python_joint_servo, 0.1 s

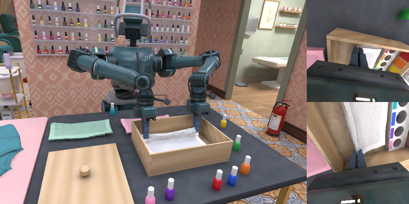R joints 105 18 -109 73 -80 75 -36, 574 -83 50, 16 0 -99, 99 0 16, 4. L joints 105 26 -110 76 -80 75 -42, 578 144 51, 15 0 -99, 99 0 15, 4. Torso joints 254. Base. Camera 1228 -307 457, -87 33 -36, 33 94 6
right.servo_j([1.828, 0.306, -1.905, 1.282, -1.392, 1.310, -0.634])
right.gripper.move(0.004)
left.servo_j([1.836, 0.453, -1.913, 1.332, -1.399, 1.314, -0.728])
left.gripper.move(0.004)
torso.move(0.254)
base.move(0.000, 0.000, 0.000)

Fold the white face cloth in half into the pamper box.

right.servo_j([1.815, 0.317, -1.912, 1.319, -1.396, 1.302, -0.610])
right.gripper.move(0.001)
left.servo_j([1.819, 0.466, -1.917, 1.358, -1.394, 1.311, -0.718])
left.gripper.move(0.001)
